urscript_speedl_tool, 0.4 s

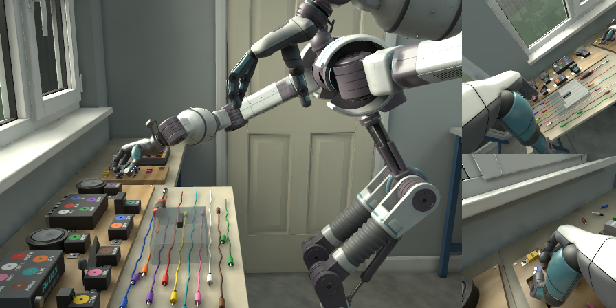R -401 465 1509, -47 73 -50, -71 3 71, 11, tips 24 36 133, 26 80 136, 8 54 93. L 85 118 920, 0 100 0, 100 0 -1, 119, tips 22 14 152, 30 -130 154, 6 -130 154. Base. Camera 487, 0 25 97, 100 0 0

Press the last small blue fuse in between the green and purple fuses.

speedl(in_tool([-0.009, -0.002, 0.010, 0.00, 0.00, 0.00]), a=5) # right
rq_move(232) # right
set_thumb([0.000, 0.002, 0.000]) # right
set_index([0.000, -0.003, 0.000]) # right
set_middle([0.000, 0.000, 0.000]) # right
speedl(in_tool([0.000, 0.000, 0.000, 0.00, 0.00, 0.00]), a=5) # left
rq_move(0) # left
set_thumb([0.000, 0.000, 0.000]) # left
set_index([0.000, 0.000, 0.000]) # left
set_middle([0.000, 0.000, 0.000]) # left
set_base([0.000, 0.000, 0.000])
